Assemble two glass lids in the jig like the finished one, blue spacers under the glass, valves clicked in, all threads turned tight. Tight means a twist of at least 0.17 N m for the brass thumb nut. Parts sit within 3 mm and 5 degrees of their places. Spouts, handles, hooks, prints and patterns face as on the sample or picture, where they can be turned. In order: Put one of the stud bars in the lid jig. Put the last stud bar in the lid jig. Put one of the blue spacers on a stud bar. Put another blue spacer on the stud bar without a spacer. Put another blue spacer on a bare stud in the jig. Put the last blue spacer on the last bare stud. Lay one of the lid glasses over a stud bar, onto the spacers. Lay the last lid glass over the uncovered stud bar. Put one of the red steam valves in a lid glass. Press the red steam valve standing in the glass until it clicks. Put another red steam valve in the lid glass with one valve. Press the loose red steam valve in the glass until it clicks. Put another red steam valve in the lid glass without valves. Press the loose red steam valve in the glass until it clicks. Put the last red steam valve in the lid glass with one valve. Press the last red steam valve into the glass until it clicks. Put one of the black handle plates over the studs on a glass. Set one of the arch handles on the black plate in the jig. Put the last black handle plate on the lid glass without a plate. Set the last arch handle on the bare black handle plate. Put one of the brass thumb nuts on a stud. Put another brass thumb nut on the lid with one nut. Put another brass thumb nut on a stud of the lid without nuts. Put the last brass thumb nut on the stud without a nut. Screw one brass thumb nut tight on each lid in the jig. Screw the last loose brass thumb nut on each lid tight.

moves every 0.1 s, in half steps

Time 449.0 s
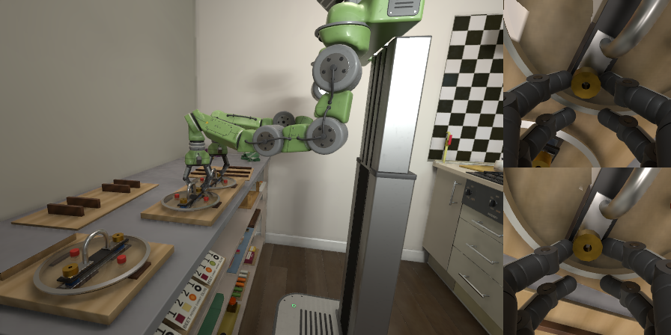C513 R461576535499600500405499470021t518482647i518519647m482519646r482483647e538512522 L450576475500600500404500472021t518517647i518480647m482483647r482517646e518525439

R504498499500500500500t501500500i500500499m500496500 Lt500496498i500506498m500505498r500495498
Rt500505498i500490497m500493498r500507497 Lt500488494i500518493m500516493r500484493
Rt500515493i500475489m500480491r500521490 Lt500481491i500529487m500525487r500476488
Rt500523488i500464481m500470483r500531482
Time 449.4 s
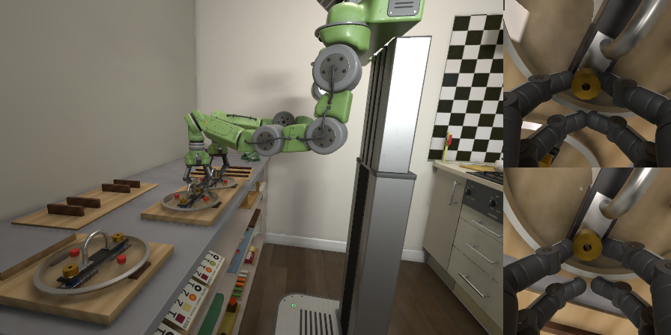C513 R461576535500600500404500470017t518484646i518517646m482507642r482495642e538512522 L450577475500600500404500472017t519515646i518482646m482495642r482506642e518524440

R504498499500504500500t500522489i500467483m500477487r500523487 L504496499500506500500t500481491i500528487m500515492
R506498498500528500500t500521491i500470485m500482491r500517491 L506496500500528500500m500515492r500485492
R510498499500552500500t500520491i500471486m500484492r500516492 L511496501500552500500t500484493i500523490m500511495r500489495
R512498498500564500500t500519492i500472487r500515493 L513496500501564502500t500490496i500513495m500502499r500498499
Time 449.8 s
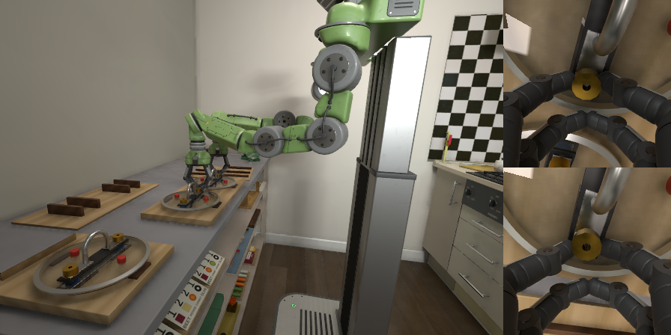C513 R462577535500600500400500495016t518484646i518516646m482506642r482496642e538511522 L451577475500600500400500498017t519516646i518483646m482495642r482506642e519525439

R511498496500562500500i500473488m500486493r500514493 L513498500501562502500t500489496i500515495m500504499r500496499
R508496497501542502500t501518492i500475488m500487493r500513493 L508498499500538500500t500487495i500517493m500507497r500494497
Rt501517493i500476489m500488494r500512494 L504498499500514500500t499485494i500520492m500509496r500491496
R501498497t501516494i500477490m500489495r500511495 L502498499t499483493i500521491m500511495r500489495
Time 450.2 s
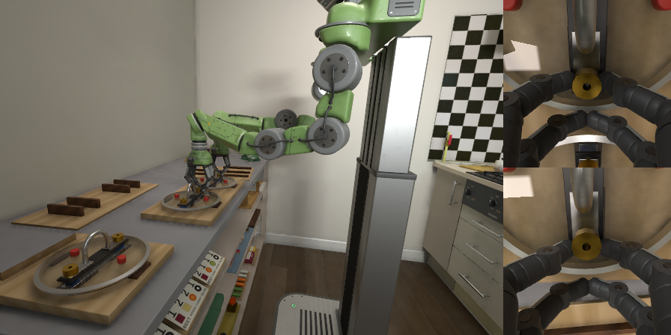C513 R463576535500600501402499519016t518484646i518516646m482507642r482496642e540510522 L452577475500600500402500521017t519516646i518483646m482495642r482506642e520527439

Rt500515494i500478490m500490495r500510495 Lt499482492i500523490m500512494r500487494
R501498497500506500500i500479491m500491496r500509496 L504498499500504500500t500483493i500522491m500511495r500489495
R505498496500534500500t500514494i500480492m500492496r500508496 L508498497500532500500t500484494i500521492m500510496r500490496
R509498495500558500500i500481493m500492497 L511498496500556500500t500485494i500520492m500509496r500491496
